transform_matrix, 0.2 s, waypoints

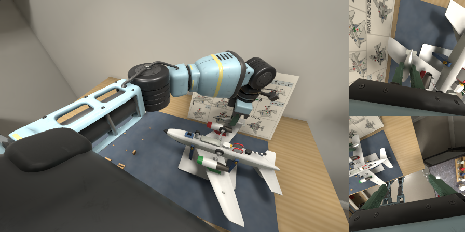R 421 -304 412, 0 0 -100, 0 -100 0, 110. L 596 1 147, -1 1 -100, -99 -14 1, 18. Base. Head 29 46. Camera 168 38 549, 61 33 -72, 48 -88 0
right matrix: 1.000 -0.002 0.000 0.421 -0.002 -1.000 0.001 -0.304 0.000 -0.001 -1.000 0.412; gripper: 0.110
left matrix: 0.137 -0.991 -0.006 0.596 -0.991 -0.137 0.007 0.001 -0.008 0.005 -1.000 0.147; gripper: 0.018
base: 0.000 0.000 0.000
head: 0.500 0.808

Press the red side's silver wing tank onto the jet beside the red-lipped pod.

left matrix: 0.143 -0.990 -0.009 0.596 -0.990 -0.144 0.012 0.001 -0.013 0.007 -1.000 0.143; gripper: 0.000
head: 0.499 0.806
